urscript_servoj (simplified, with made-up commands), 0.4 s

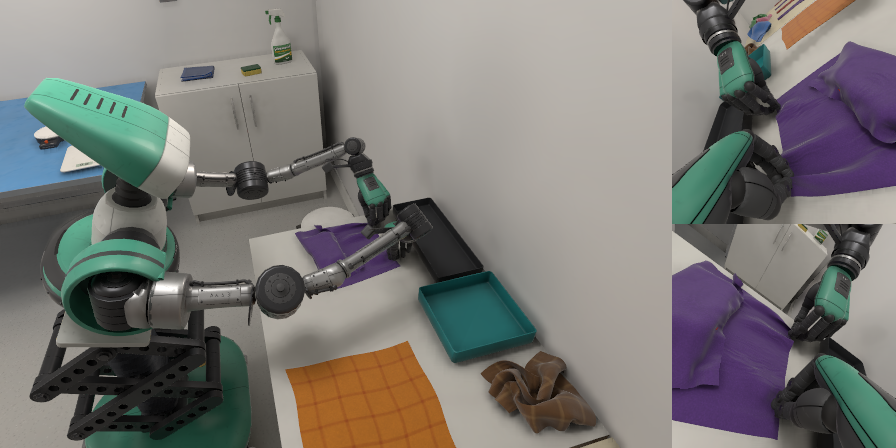R joints 99 12 -56 38 91 -83 -65, 707 -61 15, 0 0 -100, 8 100 0, 0, tips 13 47 124, 21 51 126, 4 49 126, -13 47 122, -27 49 109. L joints 84 14 -29 57 66 -90 -52, 693 100 15, -1 0 -100, -26 97 0, 0, tips 16 -49 120, 21 -59 125, 5 -53 122, -12 -53 121, -28 -55 109. Torso joints 87. Base. Camera 403 -846 802, 15 77 -63, 97 -24 -5
right: servoj([1.7272, 0.2012, -0.9796, 0.6583, 1.5912, -1.4436, -1.1263])
right: rq_move(255)
right: set_thumb([0.013, 0.047, 0.124])
right: set_index([0.021, 0.051, 0.126])
right: set_middle([0.004, 0.049, 0.126])
right: set_ring([-0.013, 0.047, 0.122])
right: set_little([-0.027, 0.049, 0.109])
left: servoj([1.4593, 0.2478, -0.5081, 1.0026, 1.1506, -1.5784, -0.9100])
left: rq_move(255)
left: set_thumb([0.016, -0.049, 0.120])
left: set_index([0.021, -0.059, 0.125])
left: set_middle([0.005, -0.053, 0.122])
left: set_ring([-0.012, -0.053, 0.121])
left: set_little([-0.028, -0.055, 0.109])
set_torso([0.087])
set_base([0.000, 0.000, 0.0000])

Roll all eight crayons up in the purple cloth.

right: servoj([1.7327, 0.2055, -0.9765, 0.6671, 1.5902, -1.4529, -1.1165])
right: set_thumb([0.019, 0.076, 0.111])
right: set_index([0.019, 0.032, 0.118])
right: set_middle([0.005, 0.039, 0.121])
right: set_little([-0.027, 0.050, 0.109])
left: servoj([1.4591, 0.2478, -0.5092, 0.9997, 1.1486, -1.5765, -0.9118])
left: set_thumb([0.018, -0.063, 0.113])
left: set_index([0.020, -0.043, 0.119])
left: set_middle([0.004, -0.052, 0.122])
left: set_little([-0.028, -0.056, 0.109])
set_base([0.000, 0.000, -0.0002])
